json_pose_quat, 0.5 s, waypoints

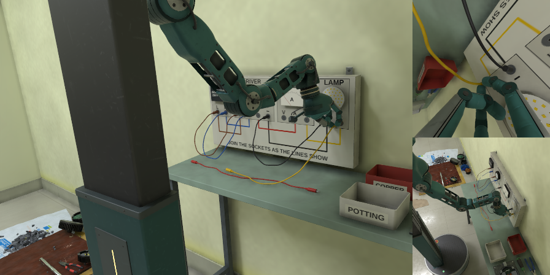R 626 -192 1042, 66 -24 -72, 75 12 65, 17, tips 0 29 105, 9 5 154, -9 5 154. Base. Camera -543 -621 1357, 73 63 -26, 63 -77 -9
{"arm": {"position": [0.626, -0.192, 1.042], "rotation": [0.343, 0.645, 0.665, 0.155], "gripper": 0.017, "thumb": [0.000, 0.029, 0.105], "index": [0.009, 0.005, 0.154], "middle": [-0.009, 0.005, 0.154]}, "base": [0.000, 0.000, 0.000]}

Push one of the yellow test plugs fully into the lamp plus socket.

{"arm": {"position": [0.631, -0.194, 1.042], "rotation": [0.282, 0.672, 0.646, 0.226], "gripper": 0.019, "thumb": [0.000, 0.029, 0.106], "index": [-0.011, -0.007, 0.140], "middle": [0.010, -0.007, 0.140]}}
